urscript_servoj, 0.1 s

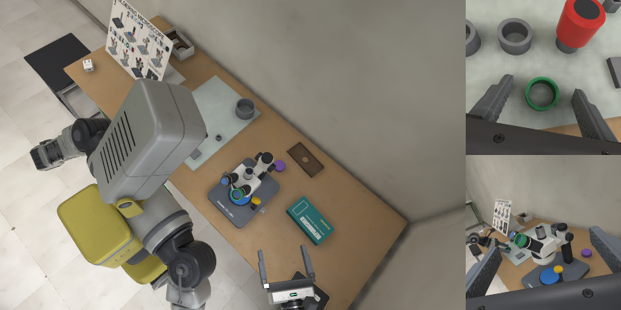R joints 122 140 -113 122 -29 73 -77, 253 -348 360, 55 83 -7, 83 -56 -1, 110. L joints -43 32 9 120 -145 32 -7, 309 314 22, 69 -16 -71, -23 -97 0, 73. Torso joints 455. Base. Camera 45 -296 1170, 33 28 -90, 75 -65 7
servoj([2.1252, 2.4506, -1.9795, 2.1277, -0.5058, 1.2730, -1.3428]) # right
rq_move(0) # right
servoj([-0.7572, 0.5563, 0.1511, 2.0990, -2.5277, 0.5634, -0.1302]) # left
rq_move(85) # left
set_torso([0.455])
set_base([0.000, 0.000, 0.0000])

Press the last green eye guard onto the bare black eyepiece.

servoj([-0.7571, 0.5556, 0.1523, 2.1009, -2.5286, 0.5659, -0.1299]) # left
rq_move(172) # left
set_base([0.000, 0.000, -0.0001])
